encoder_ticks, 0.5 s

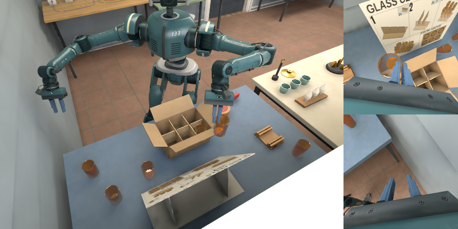R joints 70 62 -66 69 -94 71 -19, 577 -460 132, 35 14 -93, 38 -92 0, 32. L joints 105 66 -92 103 -102 83 45, 527 358 268, 43 9 -90, 15 -99 -3, 6. Torso joints 349. Base. Camera 1081 359 891, -63 -22 -74, -31 95 -2
2847,2755,1293,2832,982,2858,1833,32,3237,2796,1005,3217,893,2990,2565,6,349,0,0,2048

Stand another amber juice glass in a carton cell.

2847,2755,1293,2832,982,2859,1833,32,3194,2688,969,3328,841,2952,2722,0,348,0,0,2048
